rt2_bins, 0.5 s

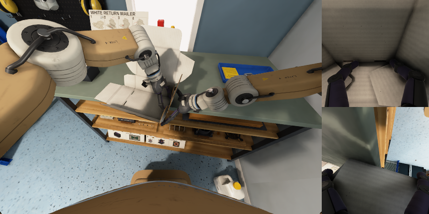R 446 -31 9, 40 67 -63, -92 31 -25, 126, tips 0 -100 128, 0 100 130. L 459 -37 19, -13 -38 -92, 95 -30 -1, 75, tips 0 43 146, 0 -49 146. Base. Head 0 52. Camera 106 -1 430, 62 0 -79, 0 -100 0

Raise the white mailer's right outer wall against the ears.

0 125 131 147 147 157 129 0 128 128 128 128 127 128 128 128 128 128 128 128 91 128 128 128 128 128 128 128 128 128 128 128
